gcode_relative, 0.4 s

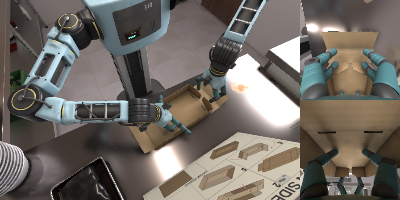R 431 -67 26, 1 56 -83, -100 0 -1, 54, tips 18 -35 131, 19 35 129, -19 91 115, -19 -95 112. L 430 124 41, 0 0 -100, 100 0 0, 59, tips 19 38 131, 19 -38 131, -19 -38 131, -19 37 131. Base. Camera 634 -245 617, -46 21 -86, 52 85 -7

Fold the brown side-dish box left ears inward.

T1 G91 G1 X-0.3 Y0.1 Z-3.1 A0.0 B0.0 C0.0 S39.1
T1 M100 (thumb) 1.0 1.6 2.7
T1 M100 (index) 0.0 -4.5 1.8
T1 M100 (middle) 0.0 1.3 -0.1
T2 G91 G1 X-1.6 Y67.5 Z0.1 A0.0 B0.0 C0.0 S59.0
